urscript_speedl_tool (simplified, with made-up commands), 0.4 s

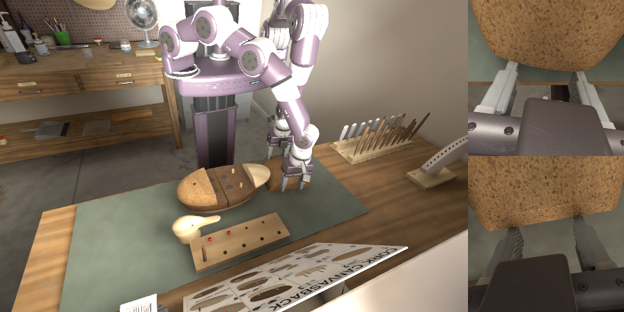R 237 599 532, 1 100 -1, 98 -1 18, 60. L 206 599 703, 0 100 2, -98 0 -18, 61. Base. Camera 644, 3 65 76, 100 -4 0

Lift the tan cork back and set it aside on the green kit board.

right: speedl(in_tool([0.002, 0.000, -0.004, 0.00, 0.00, 0.00]), a=5)
right: rq_move(91)
left: speedl(in_tool([0.002, 0.001, -0.003, 0.00, 0.00, 0.00]), a=5)
left: rq_move(92)
set_base([0.000, 0.000, 0.000])
